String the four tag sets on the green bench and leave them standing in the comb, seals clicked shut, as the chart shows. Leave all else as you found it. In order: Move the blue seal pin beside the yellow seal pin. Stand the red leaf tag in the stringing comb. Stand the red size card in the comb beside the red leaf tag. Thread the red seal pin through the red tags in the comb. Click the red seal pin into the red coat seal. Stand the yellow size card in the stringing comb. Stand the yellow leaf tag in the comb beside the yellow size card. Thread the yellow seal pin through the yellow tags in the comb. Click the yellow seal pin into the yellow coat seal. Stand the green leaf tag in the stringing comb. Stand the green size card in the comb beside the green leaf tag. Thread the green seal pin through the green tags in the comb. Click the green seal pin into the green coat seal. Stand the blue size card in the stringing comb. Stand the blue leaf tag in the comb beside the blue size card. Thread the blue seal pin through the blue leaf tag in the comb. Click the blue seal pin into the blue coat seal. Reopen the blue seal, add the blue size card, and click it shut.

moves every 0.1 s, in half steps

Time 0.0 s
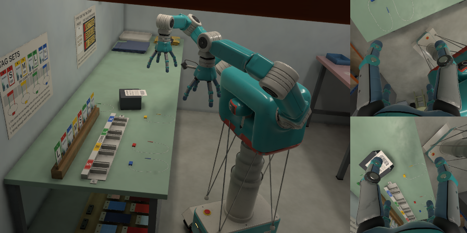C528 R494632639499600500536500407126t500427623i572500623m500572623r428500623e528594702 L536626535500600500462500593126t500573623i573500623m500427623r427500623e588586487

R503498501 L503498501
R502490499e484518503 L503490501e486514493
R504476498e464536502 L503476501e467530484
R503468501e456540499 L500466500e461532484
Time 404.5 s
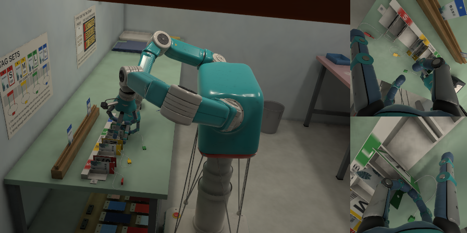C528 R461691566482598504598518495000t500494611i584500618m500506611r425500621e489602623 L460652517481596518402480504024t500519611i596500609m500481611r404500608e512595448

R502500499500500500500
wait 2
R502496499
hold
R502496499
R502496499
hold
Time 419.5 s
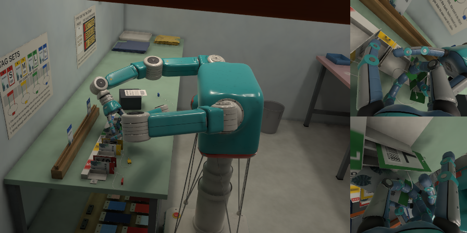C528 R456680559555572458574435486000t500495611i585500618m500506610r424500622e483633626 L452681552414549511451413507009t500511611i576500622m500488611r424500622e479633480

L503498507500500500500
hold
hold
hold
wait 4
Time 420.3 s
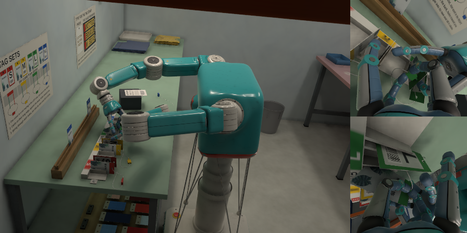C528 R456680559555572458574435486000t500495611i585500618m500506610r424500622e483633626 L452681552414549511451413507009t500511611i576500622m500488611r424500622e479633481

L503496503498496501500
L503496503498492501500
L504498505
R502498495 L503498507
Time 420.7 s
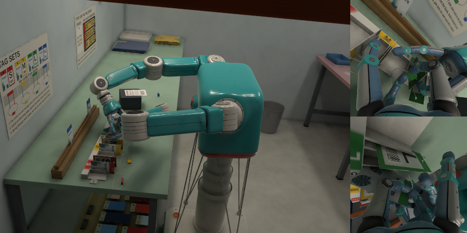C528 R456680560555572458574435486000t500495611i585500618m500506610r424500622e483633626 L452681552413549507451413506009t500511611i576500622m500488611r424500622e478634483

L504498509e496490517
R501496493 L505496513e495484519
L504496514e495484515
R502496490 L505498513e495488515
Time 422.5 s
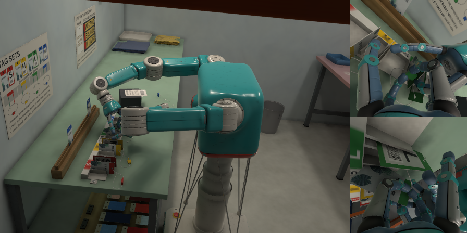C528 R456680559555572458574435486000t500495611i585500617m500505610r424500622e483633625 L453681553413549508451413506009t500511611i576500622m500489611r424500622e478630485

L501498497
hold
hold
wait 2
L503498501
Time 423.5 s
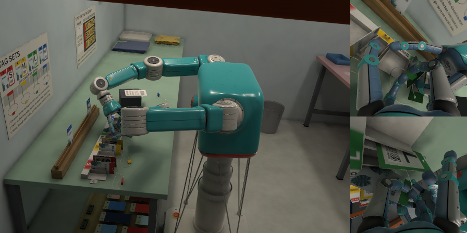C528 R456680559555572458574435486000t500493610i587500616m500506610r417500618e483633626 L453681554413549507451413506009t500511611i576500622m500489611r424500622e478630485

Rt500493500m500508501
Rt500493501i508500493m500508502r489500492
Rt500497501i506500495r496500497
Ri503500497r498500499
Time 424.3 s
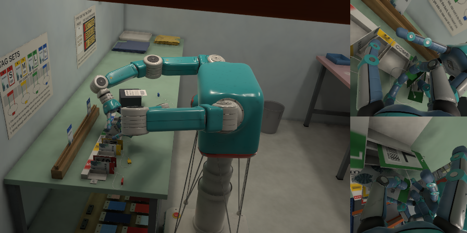C528 R455679560554572456575435486013t500487611i596500609m500513611r404500608e482632628 L453681554413549507451413506009t500511611i576500622m500489611r424500622e478630486

R493486514496504502500 L502498499
R493480520499500507500 L501498493m500524477
R495474530503498512500 L501496487
R503466553507496521500 L499496481
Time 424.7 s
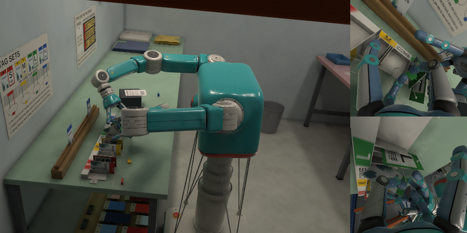C528 R453676565551574455577438486012t500487611i596500609m500513611r404500609e481628635 L453681552413549507451413506009t500511611i576500622m500489611r424500622e478630484

R512460575511494530500 L500498478
R519456592513492536500 L501492476e508486477
R526456598514492538500 L500484470
R528454601513490540500 L500478470499500498500
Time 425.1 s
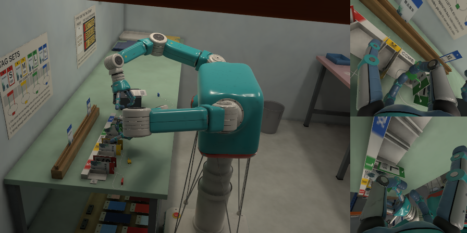C528 R457666587528590466593466485012t500487611i596500608m500513611r404500609e485612659 L452679546413549507451413506009t500511611i576500622m500489611r424500622e480627478

R528454601513490540500 L505474472500500496500
R528456601514492539500e562434589 L515482483497500484500
R528456601514492538500e571440585 L527496497496500471500
R528456601514490538500 L535502505494498461500
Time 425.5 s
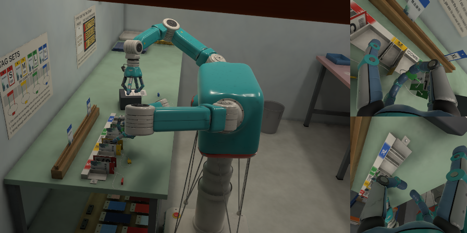C528 R461658607504597475599493489012t500487611i596500608m500513611r404500609e499598680 L455677543420560507441420507009t500511611i576500622m500489611r424500622e482622473

R528458601514490538500 L538504508494498455500
R524464583513494531500 L538508508493498453500
R517472560510496524500 L535514507493500453500e502484504
R510484533505496513500e526500520 L529522507495502452500e501490502
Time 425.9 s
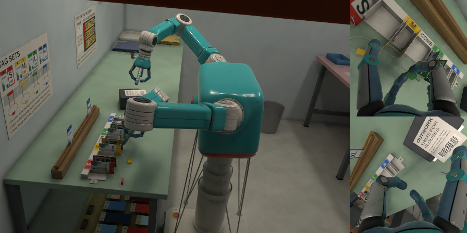C528 R466651626479596484598520495012t500487611i596500608m500513611r404500609e514593695 L465681545449586502414449510009t500511611i576500622m500489611r424500622e483618474

R505492511e512496508 L523528508498502453500
Re502496499 L517532510498502453500
L513534514498502453500
L506534519498500455500
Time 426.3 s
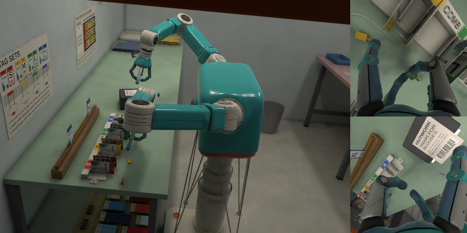C528 R466650627479596484598520496012t500487611i596500608m500513611r404500609e516593696 L469689547483598501402483512009t500511611i576500622m500489611r424500622e481621476

L502532521498500460500
L502528514497500473500
L502524506499500487500
L503518501
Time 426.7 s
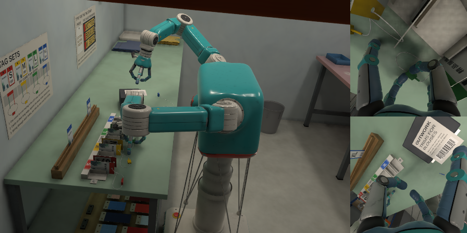C528 R466650627479597484598520496012t500487611i596500608m500513611r404500609e516593696 L469695550500600500401500512009t500511611i576500622m500489611r424500622e479627480

R502498499 L502512499t500487489m500521480
Lt500494496m500510493
Lt500501500m500500501
Lt500502500m500498500
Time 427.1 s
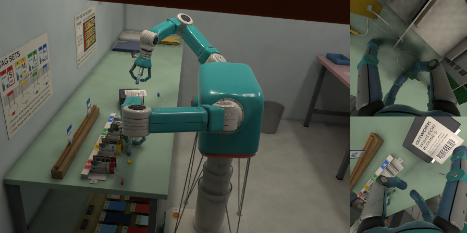C528 R466650627479597484598520496012t500487611i596500608m500513611r404500609e516593696 L469697550500600500401500512011t500512611i577500621m500488611r424500622e479627480

Lt500503500m500497500
Lt500504499m500496499
Lt500505500i505500498m500495500r495500498
Lt500503500i511500494m500496500r484500490
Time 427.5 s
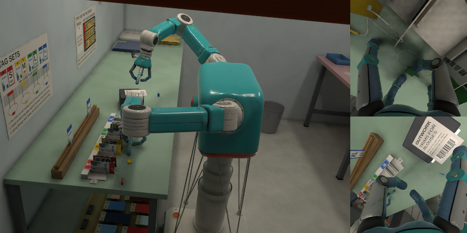C528 R466650627479597484598520496012t500487611i596500608m500513611r404500609e516593696 L469697550500600500401500512018t500516611i577500621m500484611r423500622e479627480

Li513500492r483500489
L504488498i513500491r485500489
R502496499501500502500 L508466499i513500490r491500493
L511436500i508500494
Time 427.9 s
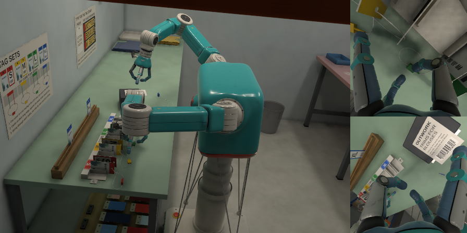C528 R466650627479596484598521496012t500487611i596500608m500513611r404500609e516593696 L470692550500600500401500512022t500517611i594500610m500482611r405500609e479626480

L511414500
L508434499
L504472498
hold
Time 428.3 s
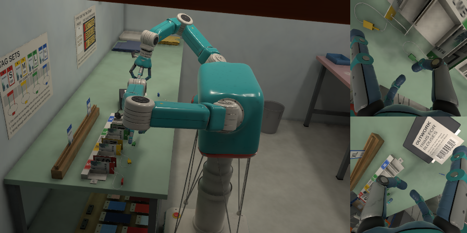C528 R466650627479596484598521496012t500487611i596500608m500513611r404500609e516593696 L471682550500600500401500512022t500517611i596500609m500482611r404500608e481619479

hold
L503498501
hold
hold
L502498506m500501500
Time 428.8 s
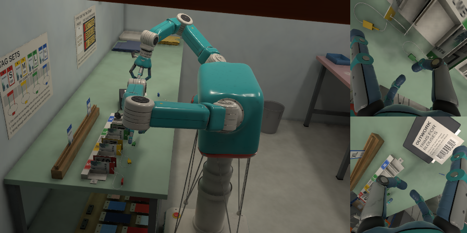C528 R466650627479596484598521496012t500487611i596500608m500513611r404500609e516593696 L471682550500600500401500512022t500517611i596500609m500482611r404500608e480619479

L501498532505498502500t500499499m500502499
L499496565513494501500t500493496i498500501m500511494r503500503
R501498502 L499498596520492500500t500499499i500500499m500502499r500500501
L497502616524490501500t500494496i498500502m500510494r503500502e483514572
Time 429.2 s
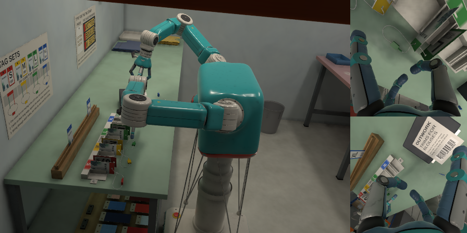C528 R466650627479596484598521496012t500487611i596500608m500513611r404500609e516593696 L471682567499599511400498507013t500514609i595500609m500488608r405500609e478621487

L493516622526488500500t500500502i502500499m500499503r499500499e485526578
L488530616525490498500t500498500i500500501m500504499r499500499
L485530589522494500500t500493497i497500503m500510494r500500499
L485520556515496500500t500500501i500500499m500501501r497500497
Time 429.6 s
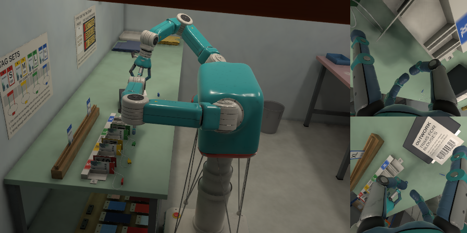C528 R466651627479596484598521496012t500487611i596500608m500513611r404500609e516593696 L467688589499596527400498501001t500509607i594500610m500494606r408500612e475628503

L481508527t500502503i501500499m500495504
L477500507r497500497
L478498500r497500497
L487498499r497500497
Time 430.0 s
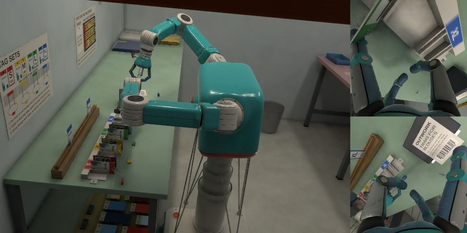C528 R466650627479596484598521496012t500487611i596500608m500513611r404500609e516593696 L463689592499596529400499500011t500513611i596500608m500488611r408500612e475631505

L500498500
L510498493
L516498456
L514496425
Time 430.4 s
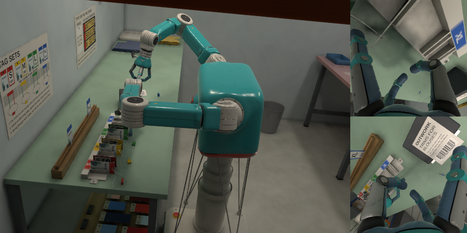C528 R466650627479596484598521496012t500487611i596500608m500513611r404500609e516593696 L464689585498596529400498500012t500513611i596500609m500487611r408500613e475631501

L500496444
L486498482
L484498503
L490498502
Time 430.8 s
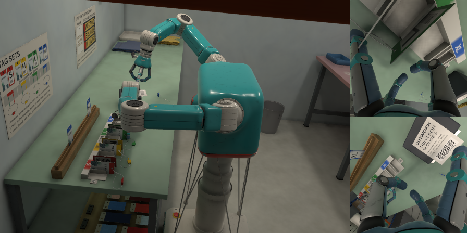C528 R466650627479596484598521496012t500487611i596500608m500513611r404500609e516593696 L462689581499596529400499500012t500513611i596500609m500487611r408500613e476631495

L500496500
L513492499
L517472493495500504500
L515446485488500507500
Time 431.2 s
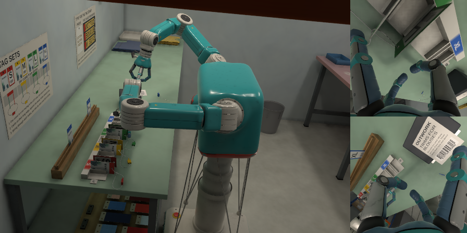C528 R466650627479596484598521496012t500487611i596500608m500513611r404500609e516593696 L464687580498596528400497500012t500513611i596500609m500487611r408500613e476629494

L516424480483502511500
L512414477481502512500
L511410476479504513500
L510416476481504510500
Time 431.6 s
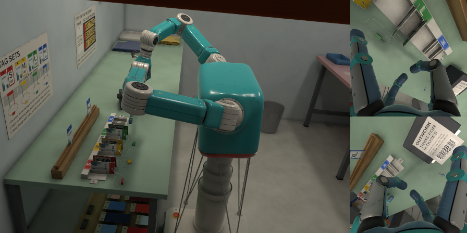C528 R466650627479596484598521496012t500487611i596500608m500513611r404500609e516593696 L466667574488598513401488504012t500513611i596500609m500487611r408500613e477614496

L507448486488502507500
L503482497
hold
hold
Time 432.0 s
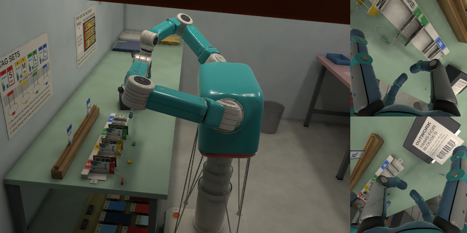C528 R466650627479596484598521496012t500487611i596500608m500513611r404500609e516593696 L466663573486599509401486504012t500513611i596500609m500487611r408500613e479609496

hold
L502496499
hold
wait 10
Rt500498502i499500501m500503502r501500501
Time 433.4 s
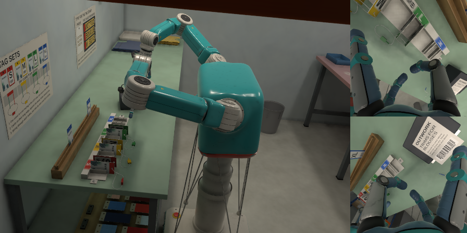C528 R466650627479596484598521496012t500487611i596500608m500513611r404500609e516593696 L466662573486599509401486504012t500513611i596500609m500487611r408500613e479609496

Rt500485510i494500505m500515510r507500505
Rt500466514i486500510m500537515r515500510
Rt500453511i480500513m500548512r520500513
Rt500456503i482500511m500543504r517500510
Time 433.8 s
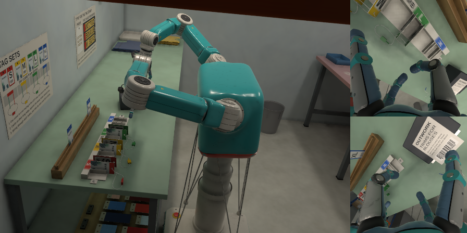C528 R466650627479596484598521496073t500456626i585500617m500543626r416500617e516593696 L466662573486599509401486504012t500513611i596500609m500487611r408500613e479609496

Rt500471497i488500506m500530497
Rt500486497
hold
hold
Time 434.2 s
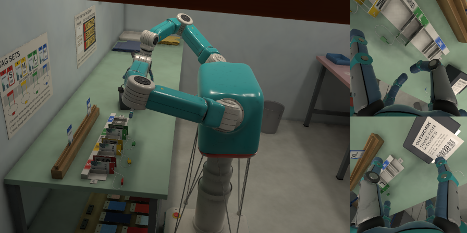C528 R466650627479596484598521496126t500428623i573500623m500571624r426500623e516593696 L466662573486599509401486504012t500513611i596500609m500487611r408500613e479609496

Lt500503502i499500501m500497502r498500498
Lt500515510i494500505m500485510r503500502
Lt500535515i485500511m500463516r510500507
Lt500548511i480500513m500452512r515500509
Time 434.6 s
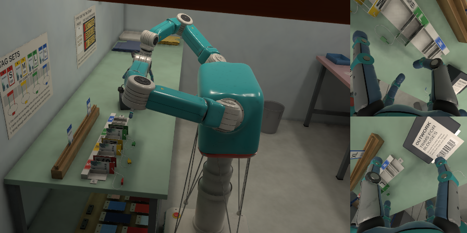C528 R466650627479596484598521496126t500427623i573500623m500573623r427500623e516593696 L466662573486599509401486504040t500527621i591500613m500474621r414500617e479609496

Lt500541503i482500510m500456503r514500506
Lt500528497m500470496r508500503
hold
Lm500493498
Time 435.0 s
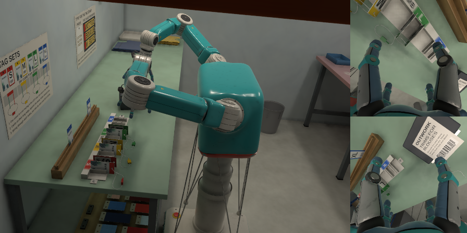C528 R466650627479596484598521496126t500427623i573500623m500573623r427500623e516593696 L466662573486599509401486504124t500569624i574500622m500432625r428500624e479609496

hold
R499498498498504496500t500509500i491500500m500492500r509500500 L498498494501496497500t500490500i491500501m500508500r508500500
R491498495497512493500t500512500i488500500m500488500r512500500 L490498487503488492500t500488500i487500500m500512500r512500500
R483500492495520487500t500511500i488500500 L482498477505478487500t500489500i488500500m500511500r511500500
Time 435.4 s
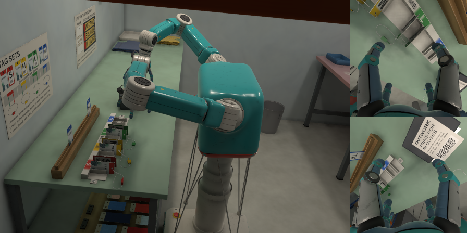C528 R465650626481597484598518491117t500434624i565500624m500566624r435500624e515593695 L465662572489599510401488500116t500564624i566500624m500435624r434500624e479610495

R476502490493526483500t500508499i489500499m500490499r509500499 L476496469507472482500t500493499i490500499m500510499r510500499
R474504489491528480500t500506500i489500500m500490500r510500500 L474496465509468481500t500494500i489500500m500510500r511500500
R474504489491528480500t500505500i488500500m500489500r511500500 L472496464509468481500t500495500i488500500m500511500r511500500
R475502487490530482500t500506500i487500500m500489500r511500500 L472496464509468481500t500495500i488500500m500511500r512500500
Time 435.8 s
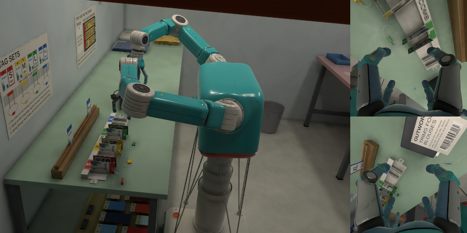C528 R459652624492598480596502471096t500443624i552500623m500553623r446500624e509594691 L460662565500599515403503477095t500556623i553500623m500447623r447500623e479613487

R476502489490530481500t500507500i488500500m500489500r511500500 L473498466509468479500t500494500i488500500m500511500r511500500
R474502489491530480500t500508500i488500500m500489500r511500500 L473498466509468479500t500493500i488500500m500511500r512500500
R474502489491528480500t500508500i488500500m500488500r512500500 L471498467509466481500t500492500i488500500m500512500r512500500
R475502487492528482500t500508500i488500500m500488500r512500500 L471496467509466481500t500492500i488500500m500512500r512500500
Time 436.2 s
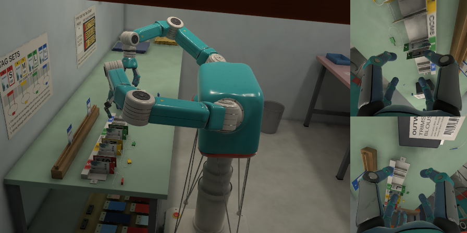C528 R453653621502597474586485450075t500452624i538500623m500541624r459500624e503597686 L453662557510597523414520454075t500548623i539500623m500459624r460500623e480616481

R476504489492530482500t500508500i488500500m500488500r512500500 L472496469509468481500t500492500i488500500m500512500r512500500
R474504489491530480500t500511500i488500500m500487500r513500500 L472496469509468481500t500489500i488500500m500513500r513500500
R474502489490528481500t500512500i495500500m500488500r513500500 L471498467509468481500t500488500i492500500m500512500r511500500
R474502489490528482500t500513500i495500500m500494500r506500500 L471498467509468481500t500487500i494500500m500506500r506500500
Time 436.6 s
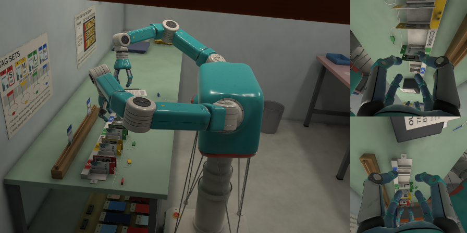C528 R448654619509594467571471436053t500462624i527500623m500528624r471500624e498600682 L447662551517593532429534438053t500538624i527500623m500472624r472500624e482620476

R474502489492530482500t500513500i496500500m500495500r505500500 L473498466509468481500t500487500i496500500m500505500r504500500
R476504489491530480500t500504499i492500498m500493498r507500498 L473496466509468481500t500496499i493500498m500507498r507500498
R476504489491530480500t500512495i480500491m500480491r521500491 L474498465509468481500t500488495i480500491m500520491r520500491
R476502489491530480500t500504498i496500498m500495498r505500498 L474498465509468481500t500496499i496500499m500504499r504500499
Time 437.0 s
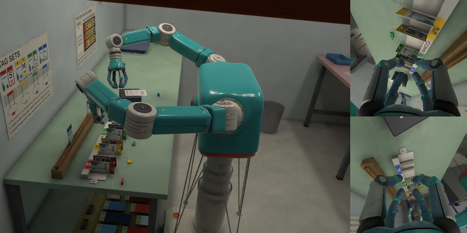C528 R441655616516589457547455424028t500476622i517500621m500517622r483500622e494604677 L440662543521587545456550425028t500524622i517500621m500483622r483500621e483622471

R476502489490528482500t500511496i490500495m500489494r511500494 L476498463509468479500t500489496i489500495m500511495r511500495
R476502489490528482500t500498502i510500504m500510504r490500504 L475496461509466479500t500502502i510500504m500490504r490500504
R474504489491530480500i509500504 L476496463509466481500
R476504489491530480500 L476498463509468481500
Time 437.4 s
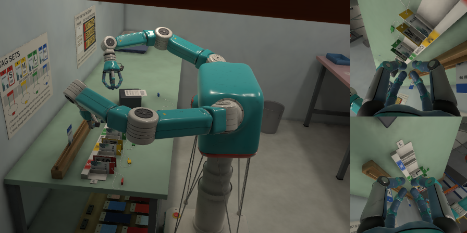C528 R435656613518583447521444420023t500480622i517500621m500517621r483500621e491609673 L434662535521580557484560421023t500520622i517500621m500483622r484500621e485625467

R476504489491530480500r495500502 L476498463509468481500
R476504489491530480500t500500501 L474498465509468481500
R476502489490528482500 L473496466509468481500
R476502489490528482500 L473498466509466481500
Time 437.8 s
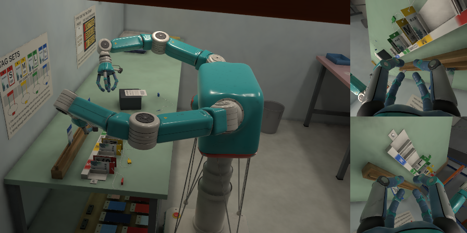C528 R429657610518576437494437422029t500478623i522500623m500521623r479500623e488613669 L428662527517572567513566426030t500522623i521500623m500479623r479500623e486627465

R476502489491530480500 L472498469509466481500
R476502489491530480500 L470498471509468481500
R476504489492530482500 L469498474509470481500
R476504489492530482500 L467498477509468481500
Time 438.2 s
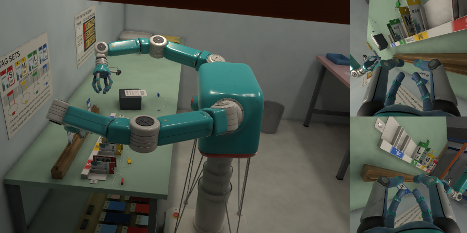C528 R423658608514569429467436431029t500479623i522500623m500521623r479500623e486618666 L421662520509565575540567437030t500522623i521500623m500479623r479500623e487629464

R476504489490528481500 L465498480509468481500
R476504489490528481500 L464498481509468481500
R476504489491530480500 L461498484509470481500
R476502489491530480500 L464498491508474483500
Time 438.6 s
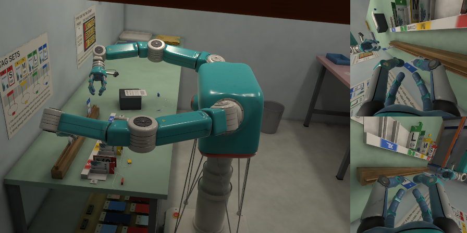C528 R417659605507562422443438446029t500479623i522500623m500521623r479500623e484622662 L412662516500559581563563455030t500522623i521500623m500479623r479500623e485631467

R476502489492530482500 L469496498508480488500
R478502490493526483500 L479498502506486493500
R486500493495520487500 L492498501
R493498494495512493500
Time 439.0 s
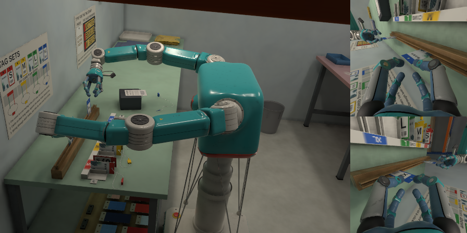C528 R413660603501557418428444460029t500479623i522500623m500521623r479500623e483625661 L407662516494556583571560464030t500522623i521500623m500479623r479500623e483632471

R497498499
R500498500499502498500
hold
hold
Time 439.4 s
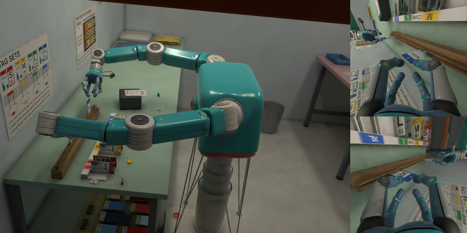C528 R412660602499556417424445464029t500479623i522500623m500521623r479500623e483625661 L407662516494556583571560465030t500522623i521500623m500479623r479500623e483632471

R502510488
R498524475498500501500
R497524473
R500516478
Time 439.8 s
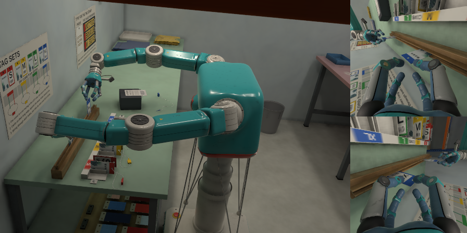C528 R411665598499555417424445465029t500479623i522500623m500521623r479500623e483628657 L407662516494556583571560464030t500522623i521500623m500479623r479500623e483632471

R502514484 L503496501
R502512484t500505500i496500500m500497500r504500500
R501506491m500496500r505500500
Rt500506500i495500500m500496500r505500500
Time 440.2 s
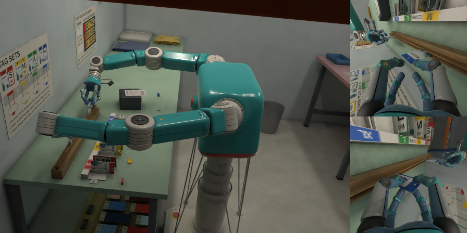C528 R411667595499555417424445465026t500481623i520500623m500520623r480500623e482630655 L407662516494556583571560464030t500522623i521500623m500479623r479500623e483632471

Rt500505500i495500500m500496500r505500500
Rt500505500i495500500m500496500r505500500
Rt500505500i495500500m500496500r505500500
Rt500505500i495500500m500495500r506500500
